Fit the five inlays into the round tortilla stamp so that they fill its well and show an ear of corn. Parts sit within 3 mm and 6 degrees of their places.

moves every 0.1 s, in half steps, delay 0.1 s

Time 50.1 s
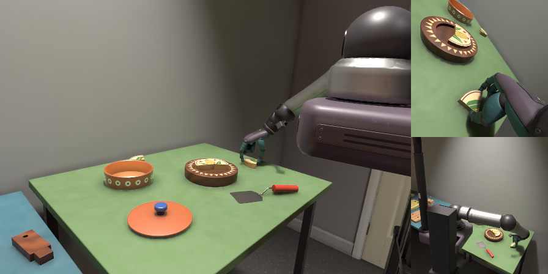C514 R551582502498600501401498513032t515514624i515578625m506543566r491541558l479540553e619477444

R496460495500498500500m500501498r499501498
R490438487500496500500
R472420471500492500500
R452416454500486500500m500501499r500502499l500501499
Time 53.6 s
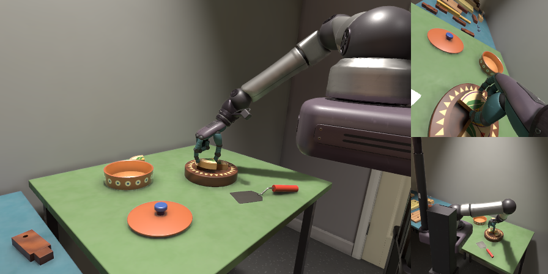C514 R504570459499600498407498464033t515514624i515578625m506545562r490543556l478541551e594463452

R500514500
R500514500
R500514500
R500514497
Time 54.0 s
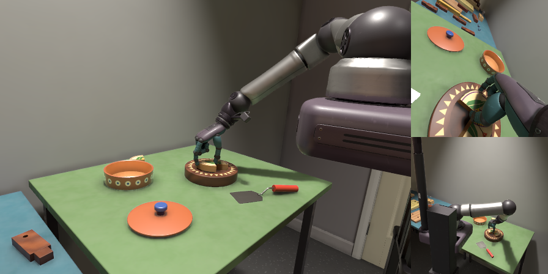C514 R504573459499600498407498464033t515514624i515578625m506545562r490543556l478541551e594465453

R498514496
R499512494500502500500
R499508494
Rt500512499i502488499
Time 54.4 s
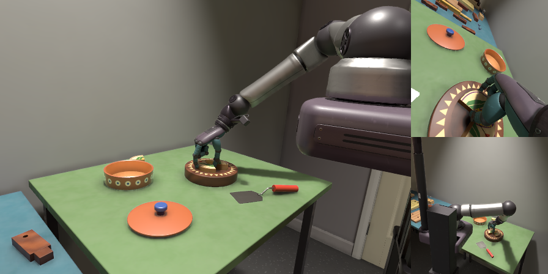C514 R504575459499600498407498464033t515514624i515578625m506545562r490543556l478541551e593467453

Rt500504500i501496500
R500500497t500499500i500501500
Rt500497500i499503500
Rt500496500i499505500
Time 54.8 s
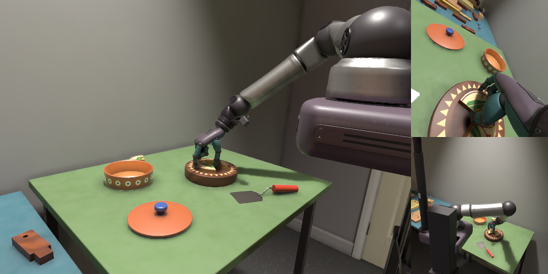C514 R504576459499600498406498465035t515512624i515579626m506545562r490543556l478541551e593467453

Ri500504500
hold
Ri500502500m500499503r500499502l500499501
Ri500501500m500499506r500496503l501498505
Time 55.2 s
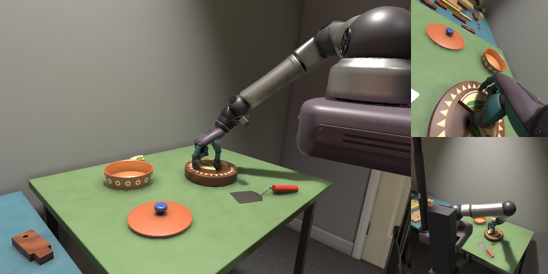C514 R504576458499600498406498465040t514509624i515583626m506545562r490543556l478541551e593467453

Rt500501500r500499505l500499504
Rm500500506r500499504l500499503
Rm500500506r500501505l500499505
Rr500499505l501499504
